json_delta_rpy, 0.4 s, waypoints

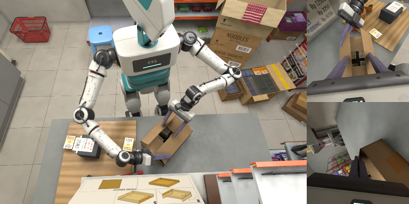R 577 -37 116, 11 89 -45, -53 -33 -78, 3. L 453 10 174, 30 -50 -81, -86 -52 1, 81. Base. Camera 733 -180 1124, -44 14 -89, 29 96 1

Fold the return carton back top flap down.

{"right": {"position": {"x": -1.7, "y": -0.4, "z": -1.2}, "rotation": {"roll": 0.6, "pitch": -0.5, "yaw": 1.5}, "grip": 0.17}, "left": {"position": {"x": 1.8, "y": 2.1, "z": -1.7}, "rotation": {"roll": 0.7, "pitch": -0.4, "yaw": 0.1}}, "base": {"forward": 0.1, "left": 0.1, "turn_left": 0.0}}
